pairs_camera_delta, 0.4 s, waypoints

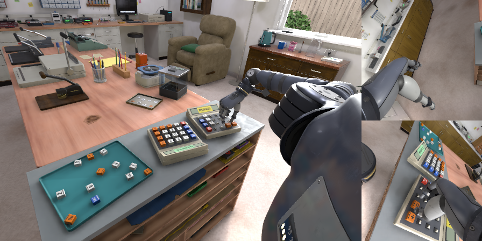R 216 2 884, -4 83 56, -92 19 -35, 16, tips 15 24 124, 15 67 125, 7 43 73, -10 41 64, -22 39 58. L -271 202 102, -6 83 55, 98 15 -13, 96, tips 15 12 123, 21 -106 124, 4 -106 125, -13 -107 122, -28 -104 102. Base. Camera 534, 6 -83 -55

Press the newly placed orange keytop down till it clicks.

R: position x=-23 y=-1 z=-10 rotation rx=-3.4 ry=-3.9 rz=+5.6 grip=+14 thumb thumb_x=+0 thumb_y=-9 thumb_z=+0 index index_x=-1 index_y=+11 index_z=+0 middle middle_x=-1 middle_y=+0 middle_z=+1 ring ring_x=+0 ring_y=+0 ring_z=+2 little little_x=+0 little_y=+0 little_z=+1 | L: position x=-1 y=+0 z=+0 | base forward=+0 left=+0 turn_left=+0.0
